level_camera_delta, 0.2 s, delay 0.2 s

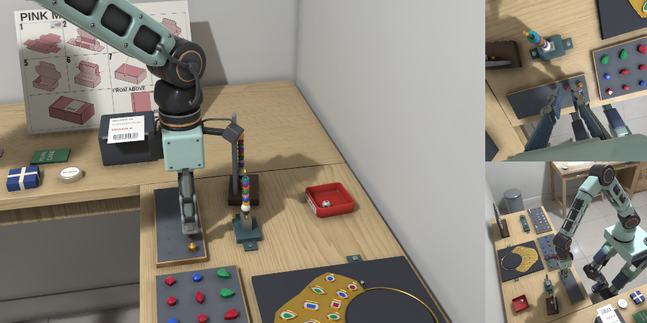R -103 538 696, -1 100 -1, 16 -1 -99, 22. Base. Camera 594, -1 52 85, 100 2 0

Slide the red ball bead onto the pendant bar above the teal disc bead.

R500521500500500500500 B500500500
